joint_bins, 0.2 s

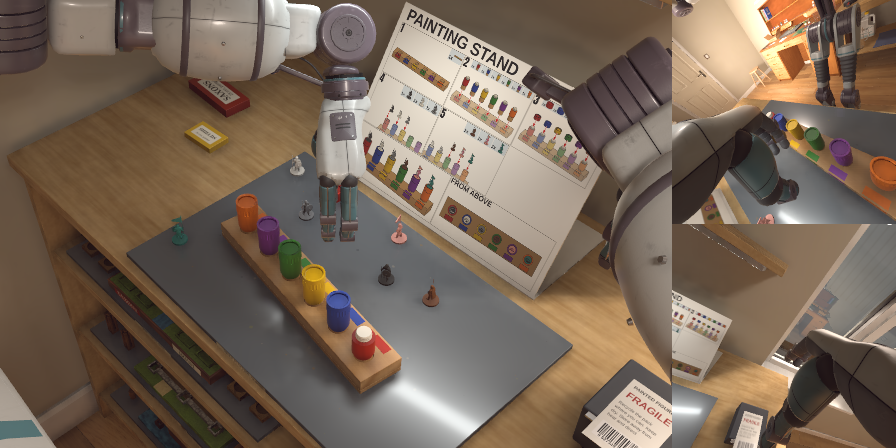R joints 105 55 -91 115 54 -74 72, 705 -207 401, 12 1 -99, 99 -10 12, 119, tips 21 -14 152, 30 130 154, 6 130 155. L joints 77 45 -81 77 114 -84 -96, 652 235 119, -1 1 -100, 55 84 0, 56, tips 21 -19 153, 34 -96 155, 9 -96 155. Torso joints 561. Camera 55 -473 997, 46 55 -70, 76 -64 0

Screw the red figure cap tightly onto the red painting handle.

128 128 128 128 128 128 128 255 128 128 128 128 128 128 128 128 128 123 139 132 127 127 160 165 121 128 128 128 128 128 128 128 128 128 128
